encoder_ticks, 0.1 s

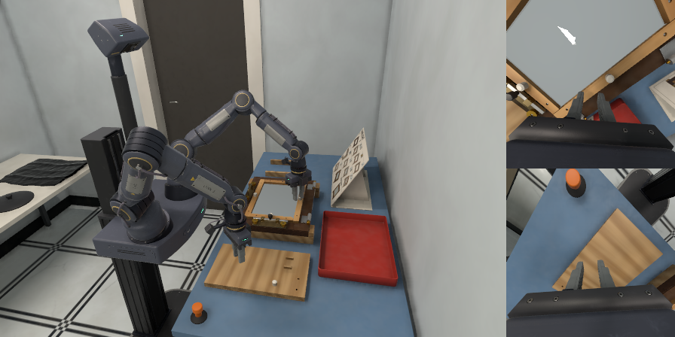R joints 13 33 20 115 -46 45 -4, 413 -193 153, 0 1 -100, -70 72 0, 26. L joints 15 50 15 80 -39 56 -26, 560 252 129, 0 0 -100, 71 71 0, 26. Torso joints 596. Base. Camera 699 -1006 907, -23 86 -45, 97 23 -5
2196,2428,2271,3353,1527,2558,2001,26,2213,2621,2222,2953,1601,2686,1752,26,596,0,0,2048

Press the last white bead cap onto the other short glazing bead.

2290,2394,2264,3345,1542,2552,1881,26,2143,2635,2214,2972,1600,2679,1829,31,596,0,0,2048
